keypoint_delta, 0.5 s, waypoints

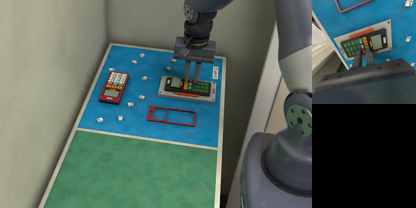R 136 735 951, 0 100 1, -99 0 16, 14. Base. Camera 772, 3 66 75, 100 -5 0

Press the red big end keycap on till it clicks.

R508496499501501500501501499 B500500500
